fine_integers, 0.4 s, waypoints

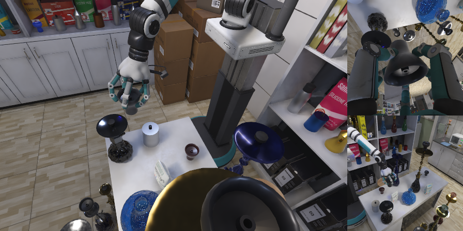R 696 352 484, 34 19 -92, 82 42 39, 65, tips 0 -34 144, 33 -10 145, 26 36 145, -24 35 145, -33 -10 145. Camera 733 839 929, -27 -61 -74, -94 35 5
69637,35245,48391,15033,24804,5138,6459,0,-3393,14437,3306,-1050,14550,2591,3639,14549,-2371,3500,14506,-3279,-1035,14521

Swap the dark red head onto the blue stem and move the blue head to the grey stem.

75438,29379,42732,16358,23813,4881,5002,100,-193,12737,-899,527,11548,-109,-561,11749,359,-592,11708,721,665,11721
